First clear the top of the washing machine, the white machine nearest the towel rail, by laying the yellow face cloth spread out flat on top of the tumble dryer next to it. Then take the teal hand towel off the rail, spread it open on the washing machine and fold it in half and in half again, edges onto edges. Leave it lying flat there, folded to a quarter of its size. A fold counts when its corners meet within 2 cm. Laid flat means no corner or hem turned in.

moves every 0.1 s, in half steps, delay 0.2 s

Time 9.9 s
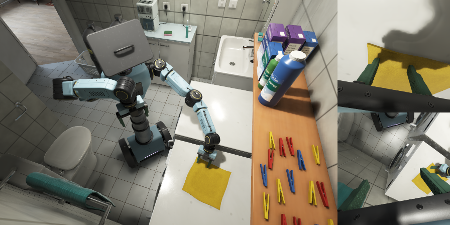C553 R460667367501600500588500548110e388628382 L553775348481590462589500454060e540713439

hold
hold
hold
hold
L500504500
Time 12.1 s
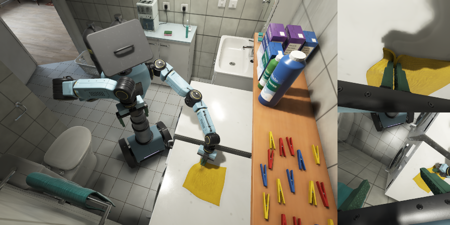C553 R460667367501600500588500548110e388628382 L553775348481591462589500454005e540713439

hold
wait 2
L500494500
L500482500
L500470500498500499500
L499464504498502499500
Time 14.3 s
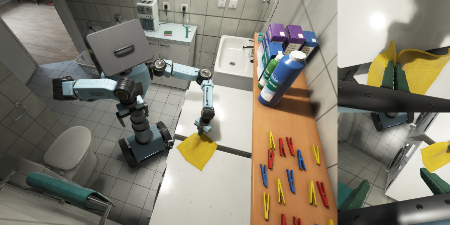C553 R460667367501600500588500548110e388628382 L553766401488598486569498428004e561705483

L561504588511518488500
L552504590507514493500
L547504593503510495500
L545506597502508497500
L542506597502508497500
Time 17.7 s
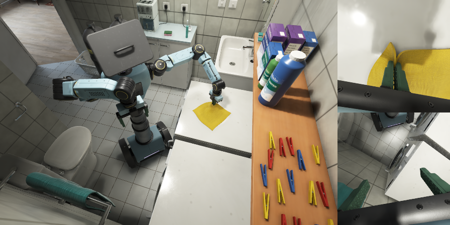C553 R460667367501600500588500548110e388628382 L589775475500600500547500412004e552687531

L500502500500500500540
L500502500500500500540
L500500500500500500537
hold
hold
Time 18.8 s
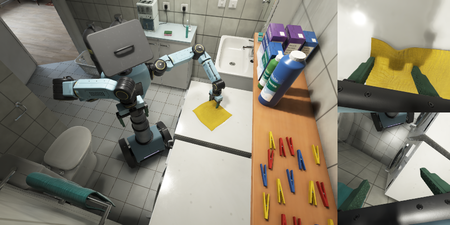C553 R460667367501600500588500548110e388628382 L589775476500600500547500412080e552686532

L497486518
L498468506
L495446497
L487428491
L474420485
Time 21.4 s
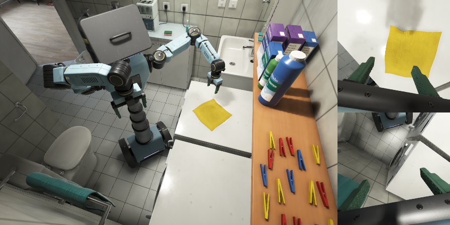C553 R460646367501600500588500548110e389609382 L579729477500600500547500412080e544660541

R500470500e497460498 L500468500e501460498
R500484500e498472496 L500482500e502472497
hold
hold
L500500500
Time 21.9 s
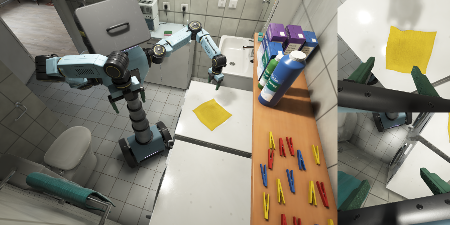C553 R460640367500600500588500548110e388601382 L579722477500600500547500412080e545651541

hold
hold
R502500501
R505502503504502498500
R512508508508502496500
R517512514511504491500
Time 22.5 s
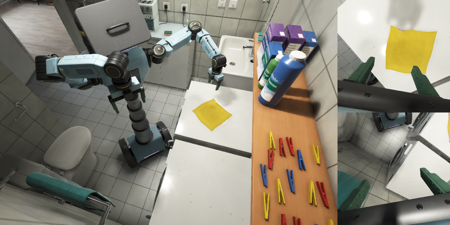C553 R460640367501600501588499547110e388601382 L579722477500600500547500412080e545652541

R524516521518506488500
R531518529524510487500
R538520533529512483500
R543518540535516481500
R544512545542520481500e499542463
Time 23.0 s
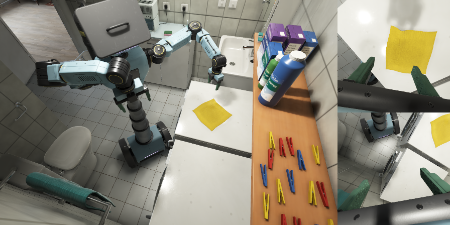C553 R468644373513597518590481539110e388605377 L579722477500600500547500412080e545652541

R548506550550522481500e498548460
R550498551556526483500e498552460
R549486549562530484500e496554461
R549472546571534488500e494562459
R545460533579536491500e490568459
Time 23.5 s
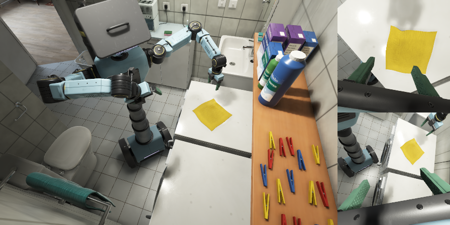C553 R481645386536575555590455502110e388618367 L579722477500600500547500412080e545652541

R541450518588538495500e486574461
R536440498594538502500e482576466
R531434476602538507500e481584468
R524434451609536512500e476590471
R516442421615534516500e473594476
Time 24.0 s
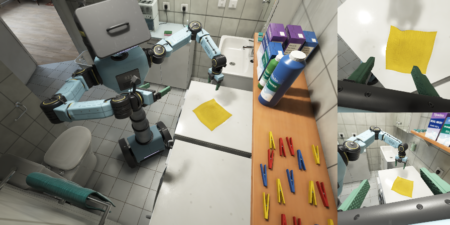C553 R491630389562516576578481440110e385638357 L579722477500600500547500412080e545651541

R505456394622530521500e468592483
R497476371627524524500e464596489
R488502356631520525500e462596495
R477532343634516524500e456600504
R467564336638512522500
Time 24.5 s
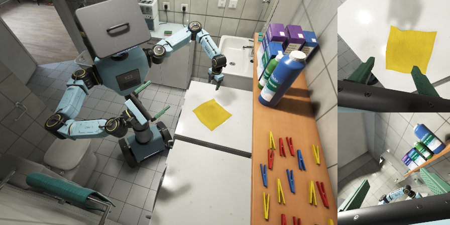C553 R492621359583460539555569453110e376663353 L579723477500600500547500412080e544652541

R457596344639508521500
R450630358642506520500
R439648380641504514500
R432666405640504512500
R427676433640504509500e447568539
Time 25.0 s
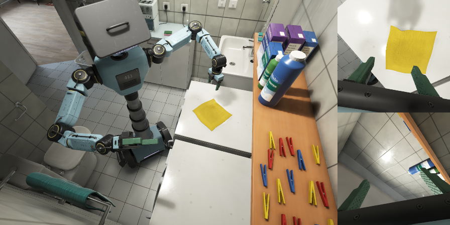C553 R480650320592469477539571559110e361685358 L579723477500600500547500412080e545651541

R425678461642506506500e447560541
R425664485640508502500e454552541
R431646506632512499500e462544542
R437624517622514496500e471538538
R442604523613518495500e477534533
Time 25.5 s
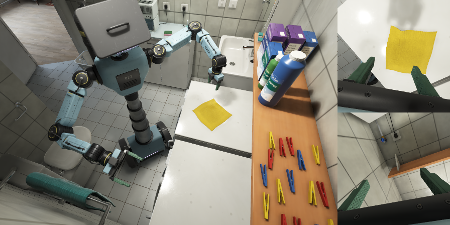C553 R460695311591518462542463583110e348701370 L579722477500600500547500412080e545652541

R446590529605520495500e483532532
R450578531600522496500e486530531
R450568534594524497500e488526528
R452562535589524498500e488526528
R453552536583524499500e491524528
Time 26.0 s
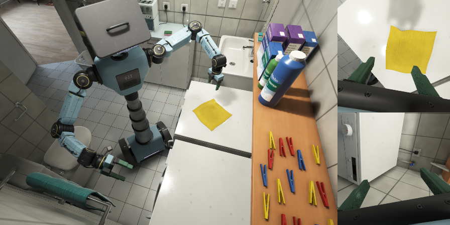C553 R445719318586546478548412506110e342710379 L579722477500600500547500412080e545652541

R453546536579524501500e491520528
R456542535574524502500e491518528
R456536535569522502500e490518525
R458532536564520503500e490516525
R462526534558518504500e491514523
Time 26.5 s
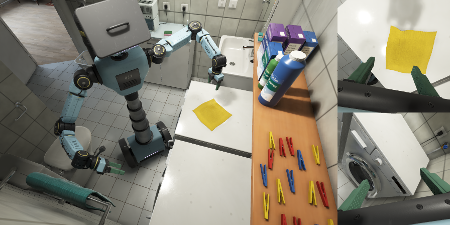C553 R432731328583555497541434437110e339715386 L579723477500600500547500412080e545652541

R463522533553518505500e492512522
R464520531549516507500e492510522
R469516527543512505500e493508517
R473514525538512505500e494508515
R477512523533510506500e495508514
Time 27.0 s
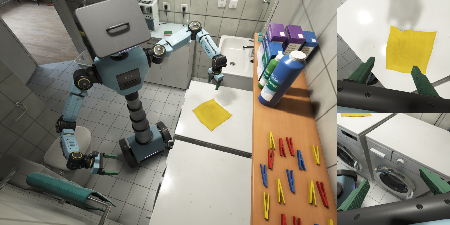C553 R422737337582557512531475408110e337718392 L579722477500600500547500412080e545652541

R480506518527508504500e496504512
R483506515519506504500e496504509
R488504511515504503500e497502508
R493504507511502502500
R496502502504502501500
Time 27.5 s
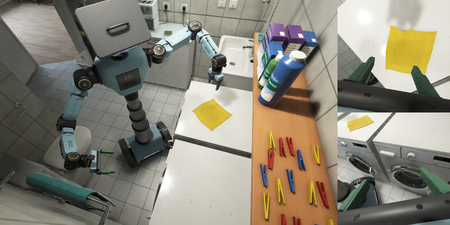C553 R417739341581556518525496403110e336720395 L579722477500600500547500412080e545652541

hold
hold
hold
R492498494499504497460 L501500491497494501480
R481498489499508494460 L504498481492484502500
R467500484497512491460 L506496470488474504500
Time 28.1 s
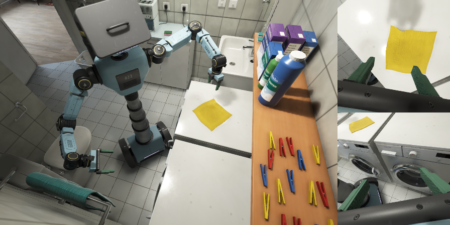C553 R416739342581556519523500403108e335720396 L579722477500600500548500412078e545652541

R459500479496516488460 L506494463485468504500
R457498478497518486464 L507494459483466503500
R455498477499520487500 L508494457483466503500
R455498477498520489500 L508494460483466503500
R455498477496518488500 L508494460482466505500
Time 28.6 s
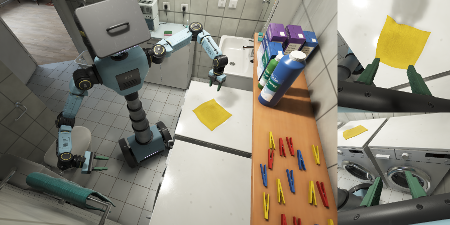C553 R407738337588547506509496401036e331721404 L581721467499599487569491428060e547653539

R454498478497518486500 L508494460482466505500
R454500478497518486500 L510494458483464503500
R455498477496518488500 L510494458483464503500
R455498477496518488500 L508494460482466505500
R455498477497518486500 L510494461482466505500
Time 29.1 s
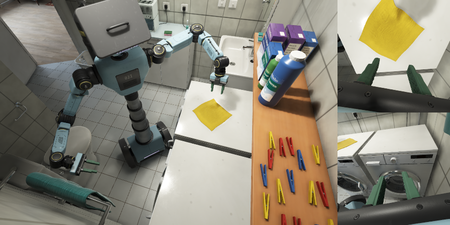C553 R395738331592537491493494400036e330723409 L583720457501596473587486454060e548654537

R454498478499520487500 L511494459485466504500
R453498477498520489500 L511494459483466503500
R454498475496518488500 L510492461483466503500
R454498475497518486500 L510492461482466505500
R453498477497518486500 L511494459482466505500
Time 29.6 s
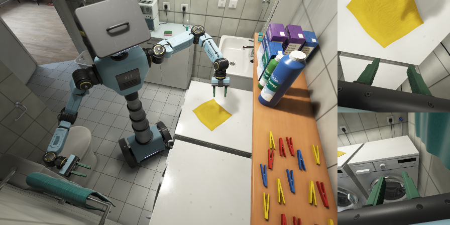C553 R381737324593525472473493404036e331725415 L586718445510590458598485490060e550656534

R453498477496518488500 L510494461482466505500
R453498477497520486500 L510492461483464503500
R453496477497520486500 L512492462483464503500
R453496477496518488500 L512494462482466505500
R453498477496518488500 L512494462484466506500
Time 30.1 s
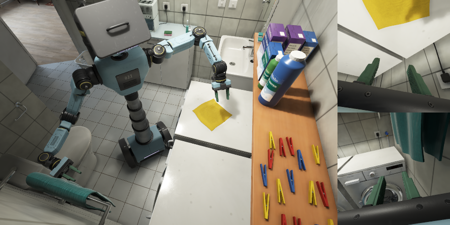C553 R368737318589512455456496410036e333727416 L589716434522584450596490525060e552658531

R454498478499518487500 L511494464485466504500
R462498481498516489500 L509494470486472503500
R471498485497512493500 L506494480489480502500
R487500494 L504498491494490501500
R496500499
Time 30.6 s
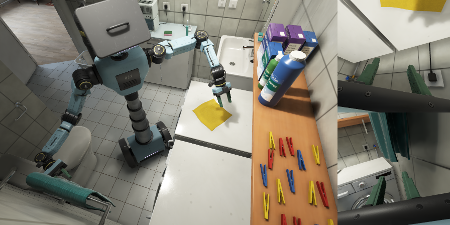C553 R357736313582502443443499418036e335728415 L591714426533578447586498551060e555660526

L500500500
hold
R501498498
R505490493
R511480488
R518470481501500498500
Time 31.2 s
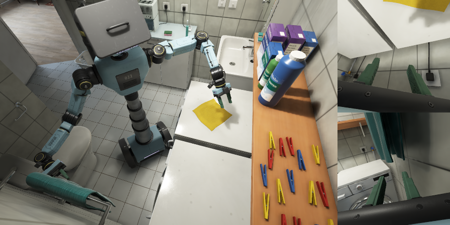C553 R356736311581500441441499419036e335728414 L592714424535577446584500554060e555661526

R523466477
R528470478500502500500
R529478479
R530486482
R531494483
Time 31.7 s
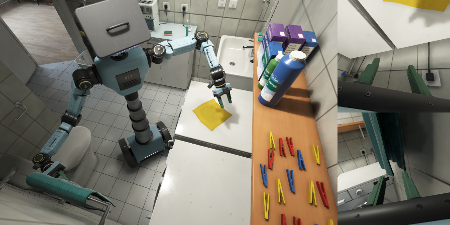C553 R360729307580500441441500420036e335727412 L592714424535577446584500554060e555661526

R534500487
R536500491
R530498492
R523500494
hold
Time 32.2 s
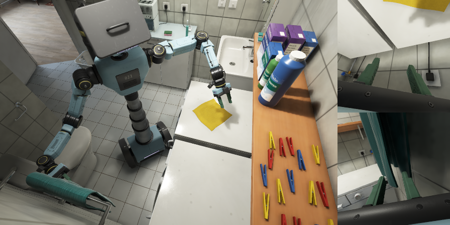C553 R369727303580500440440500420036e339728409 L592714424535577446584500554060e555661526

hold
hold
R500500500501500498464
hold
hold
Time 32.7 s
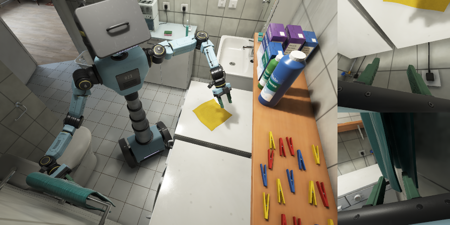C553 R372727302580500440440500420030e340729409 L592714424535577446584500554060e555661526

hold
hold
hold
hold
hold
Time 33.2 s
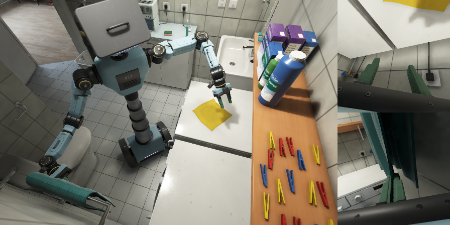C553 R372727302580500440440501420003e340729409 L592714424535577446584500554060e555661526

hold
hold
hold
R511478505497500501500
R521450512496498499500
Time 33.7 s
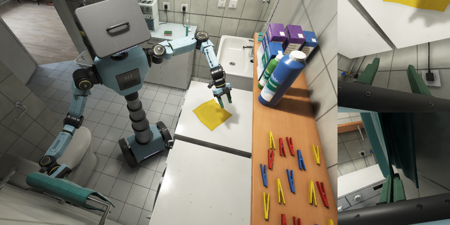C553 R372727302580500440440501420003e340729409 L592714424535577446584500554060e555661526

R534422518496496499500
R543404522494494501500
R549396524493494500500
R551394525493494500500
R551396525493494500500
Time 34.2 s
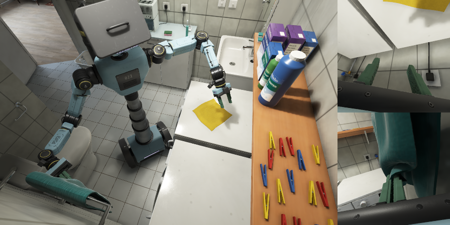C553 R382706307582498443443497418003e336727410 L592714424535577446584500554060e555661526

R549398524493492500500
R551398521491490499500
R556400517491486499500
R564402505490484500500
R569406494490484500500
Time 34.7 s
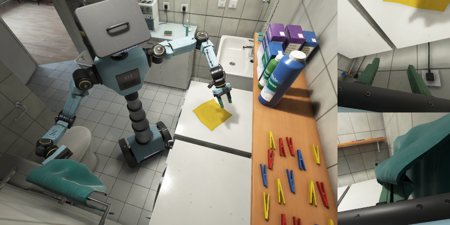C553 R396678313587494451450491414003e331720402 L592714424535577446584500554060e555661526

R573408485490484500500
R577408480492484502500
R579408477492484502500
R579408477491484499500
R579408481491482499500
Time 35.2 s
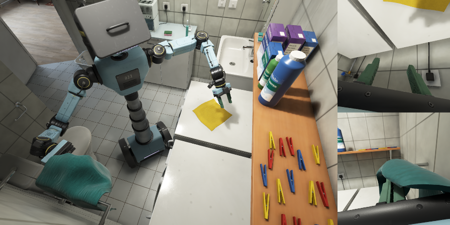C553 R416652309593492465464483408003e336705379 L592714424535577446584500554060e555661526

R577406487490482500500
R570406497490484500500
R565406508490484500500
R557406520493486503500
R551404528494490505500
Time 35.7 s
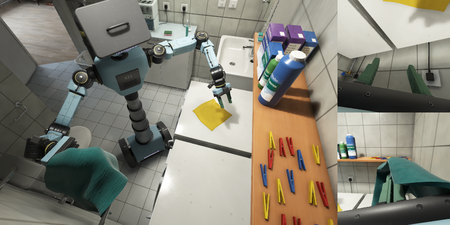C553 R436627307598490481479475406003e355688361 L592714424535577446584500554060e555661526

R548404533493492507500
R545406536493492507500
R545404541494492505500
R543404544494494505500
R539406546494494508500
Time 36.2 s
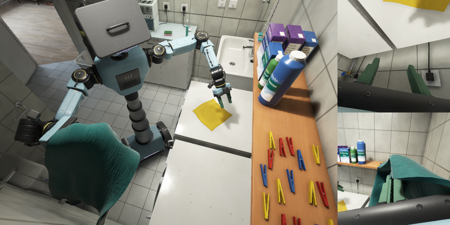C553 R449601316599495490489468406003e368667354 L592714424535577446584500554060e555661526

R538404551494492508500
R536404554494492505500
R532404559494492505500
R529404564493492507500
R527402570493494507500
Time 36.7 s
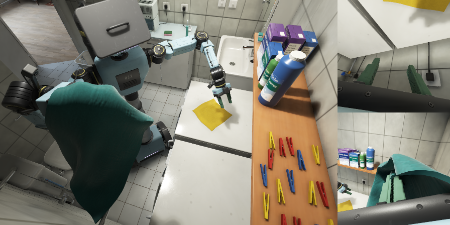C553 R459575330600501497498463407003e381642356 L592714424535577446584500554060e555661526

R524402575495494507500
R521404575495494507500
R516422565497494505500
R510444548496496502500
R503470524
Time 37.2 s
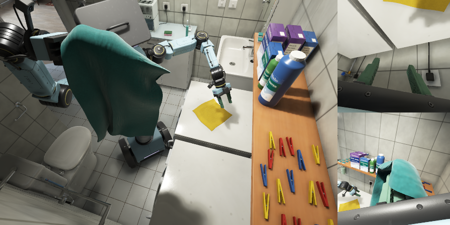C553 R465552348600508502505458409003e389619366 L592714424535577446584500554060e555661526

hold
R498500499500498500500
R500500500
hold
hold
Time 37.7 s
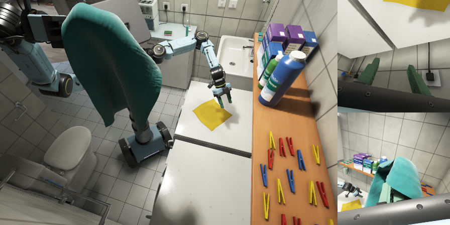C553 R466547353600508504507457410003e392611373 L592714424535577446584500554060e555661526

R521526495500500507500
R543556491499502516500
R563586486499502526500
R570604483496502534500
R563610483497502537500
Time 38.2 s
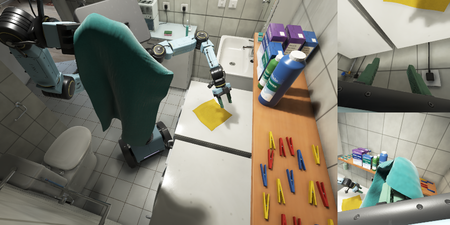C553 R474557351598519503511458410003e395614371 L592714424535577446584500554060e555661526

R551610482497502537500
R537604482497502537500e520514499
R527600482497502537500e516512501
R516594484497502537500
R511590488498504535500
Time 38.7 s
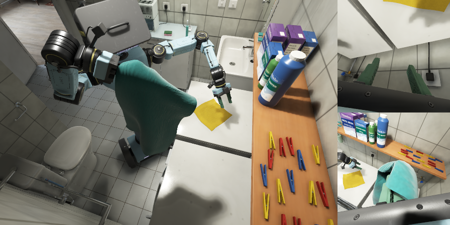C553 R486584346588548499521460411003e402619370 L592714424535577446584500554060e555661526

R504584491497504537500
R493584493495502538500
R467582492495496543500
R437584486495490545500
R409580476494486547500e470512480
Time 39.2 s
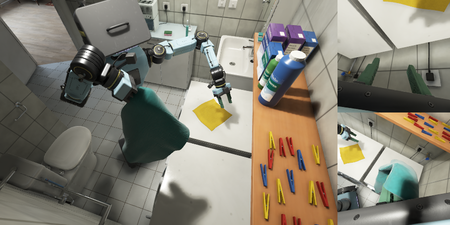C553 R486610343563578495534467412003e407623370 L592714424535577446584500554060e555661526

R397572473493486549500e454500483
R414550480493484546500e467482499 L498498499500502500500
R445526489488480538500e488472511 L494496498498506499500
R476510493480472525500e491474513 L478488490497516501500
R495500494475462512500e483478510 L457480478497524501500
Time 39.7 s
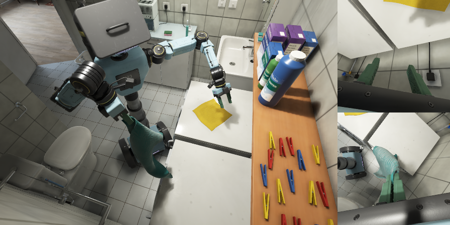C553 R464626337527596495558480421003e399622367 L591714424534576445585500553060e555661526

R500496493475456505500e478480507 L436466463496528499500
R500494493473456503500 L417458455494530498500
R503492495473456503500 L412456451494528498500
R505490496473456503500 L412458451496528499500
R506490495473458503500e481496499 L420464457496528499500
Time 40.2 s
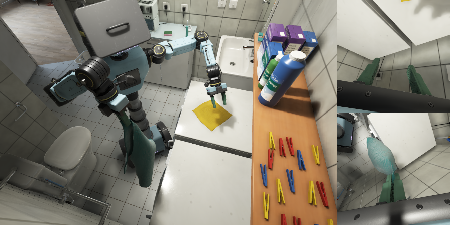C553 R463625336524595481584470455003e395618368 L573705415520574435595500530060e556661524

R503490495472458502500e475496497 L430472464496526499500
R501484496468460500500 L437476468497520501500
R501476496465462498500 L442482472497516501500
R502470494465464498500 L448484474497514501500
R501464496465464498500 L451486473497512501500
